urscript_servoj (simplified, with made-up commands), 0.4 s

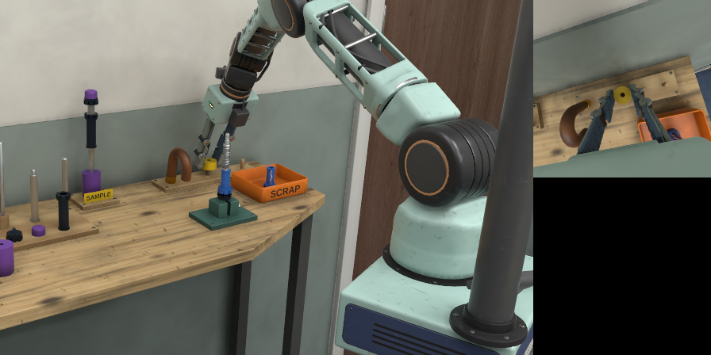R joints 20 59 -25 66 41 38 -36, 672 -390 55, 40 -15 -91, -37 -93 0, 35. Torso joints 261. Camera -251 1000 624, 46 -82 -34, -86 -51 7
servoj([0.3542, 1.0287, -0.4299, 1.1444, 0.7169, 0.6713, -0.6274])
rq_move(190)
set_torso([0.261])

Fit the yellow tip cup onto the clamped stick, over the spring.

servoj([0.2820, 0.8624, -0.5154, 1.2241, 0.6845, 0.7759, -0.5920])
rq_move(208)
